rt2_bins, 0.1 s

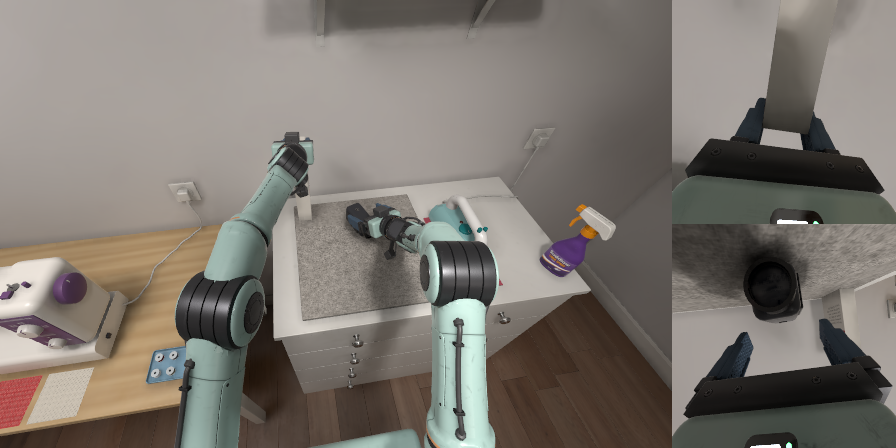R 621 -196 97, 83 31 -46, -35 94 0, 94. L 706 -7 315, 93 -10 -36, 10 99 0, 49. Camera 32 -12 753, 65 -10 -76, -15 -99 0

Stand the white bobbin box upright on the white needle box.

0 128 128 128 128 128 128 0 132 128 123 128 128 128 127
